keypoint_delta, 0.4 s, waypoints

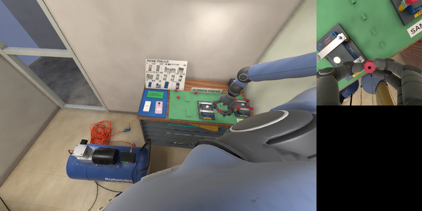R 495 783 544, 0 100 0, 70 0 -71, 20, tips 0 -24 159, 15 19 160, -15 19 160. Base. Head -28 52. Camera 880, 0 79 61, 100 1 0

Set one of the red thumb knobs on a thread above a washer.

R467507507510499489492499512t500505498i500496498m500496499 B500500500 E500500
